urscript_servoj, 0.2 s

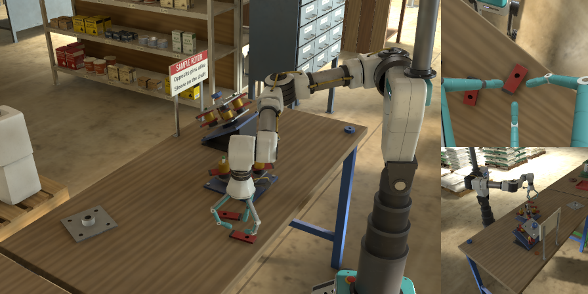R joints 84 -11 -97 82 82 -84 19, 486 257 25, 0 0 -100, 28 96 0, 51, tips 0 -31 171, 27 17 171, -27 16 171. Torso joints 333. Base. Camera 316 1476 988, 16 -86 -48, -98 -18 -1
servoj([1.4627, -0.1848, -1.6865, 1.4229, 1.4236, -1.4684, 0.3359])
rq_move(181)
set_thumb([0.000, -0.031, 0.171])
set_index([0.027, 0.017, 0.171])
set_middle([-0.027, 0.016, 0.171])
set_torso([0.333])
set_base([0.000, 0.000, 0.0000])

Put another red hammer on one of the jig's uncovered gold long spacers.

servoj([1.4445, -0.1937, -1.7014, 1.4085, 1.4030, -1.4495, 0.3362])
set_index([0.028, 0.017, 0.171])
set_middle([-0.028, 0.016, 0.171])
set_base([0.000, 0.000, 0.0001])
